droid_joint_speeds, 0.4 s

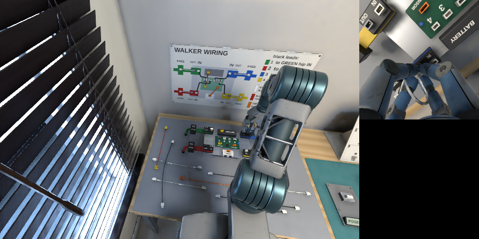R joints -2 15 31 103 0 46 -16, 611 -84 116, 0 0 -100, 100 5 0, 4, tips 0 -14 157, 14 0 160, 0 9 158, -12 0 159. Torso joints 577. Base. Camera 16 179 804, 65 13 -75, 19 -98 0

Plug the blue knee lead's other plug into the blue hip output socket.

[0.00, 0.00, -0.03, 0.01, 0.00, 0.01, -0.01, 1.00, 0.000, 0.028, -0.019, -0.038, 0.000, -0.040, 0.000, -0.039, -0.037, 0.038, 0.000, -0.037, 0.000, 0.000, 0.000, 0.000]
